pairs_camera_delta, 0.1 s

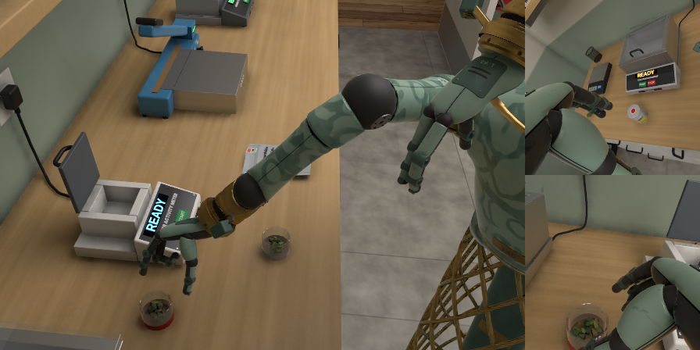R -153 162 797, -27 96 13, -90 -29 33, 47, tips 13 -2 104, 13 80 105, 5 37 62. L 186 -17 536, 0 76 65, 78 -40 48, 81, tips 13 10 103, 18 -89 104, 3 -89 105. Camera 720, 1 -76 -65

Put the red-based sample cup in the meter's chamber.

R: position x=-13 y=+19 z=+6 rotation rx=+0.0 ry=+0.0 rz=+0.1 grip=-7 thumb thumb_x=+0 thumb_y=+3 thumb_z=+0 index index_x=+0 index_y=-4 index_z=+1 middle middle_x=+0 middle_y=+0 middle_z=+0 | L: position x=-1 y=+0 z=+0
